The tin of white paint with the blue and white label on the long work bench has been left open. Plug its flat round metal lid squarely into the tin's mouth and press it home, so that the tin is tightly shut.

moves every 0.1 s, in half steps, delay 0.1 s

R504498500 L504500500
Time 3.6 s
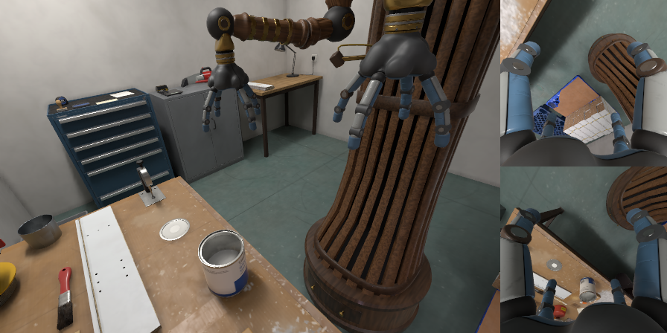C530 R482562447500600500561500421196t500390679i609500679m500609679r391500679e579499485 L572550373500600500438500579195t500610679i610500679m500390679r390500679e618470466

hold
hold
hold
R502498498 L502498498
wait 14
L500498498
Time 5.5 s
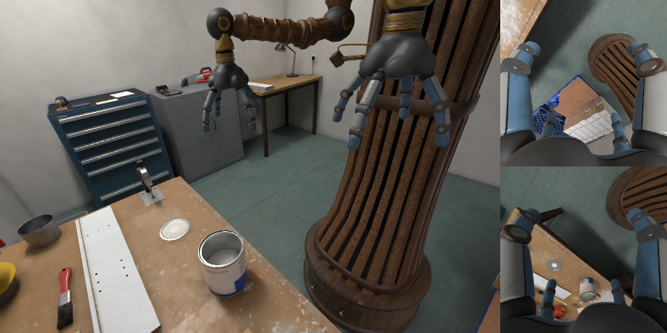C530 R482562447500600500561500421196t500390679i609500679m500609679r391500679e579499485 L571550373500600500439500579195t500610679i610500679m500390679r390500679e618470466

L497498492500500502500
L491496485498502504500
L486494481497502506500e502516482
L482492474497502506500e502522474
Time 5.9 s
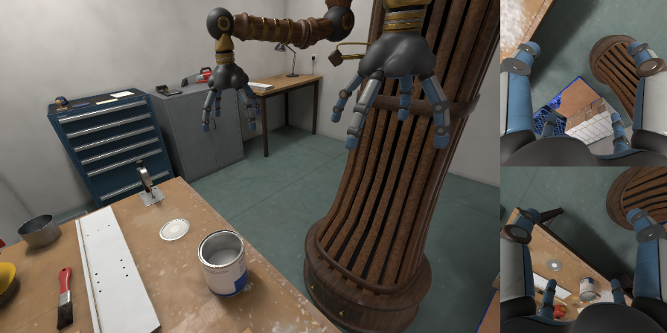C530 R482562447500600500561500421196t500390679i609500679m500609679r391500679e579499485 L569549371499600499439500579195t500610679i610500679m500390679r390500679e618471465

R504498500 L480490470497504506500e501524470
L475486468497506508500e499524466
L473486464497506510500e501526462
L469484461497506510500e502528458
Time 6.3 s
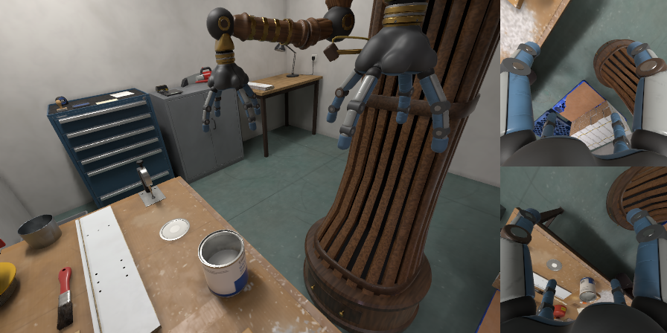C530 R482562447500600500561500421196t500390679i609500679m500609679r391500679e579499485 L563547364494600497442499581195t500610679i610500679m500390679r390500679e618476458

L470484457495508510500e502530452
L470482457495510510500e504530448
L470482457495510510500e507530444
L470480457495510510500e509532441
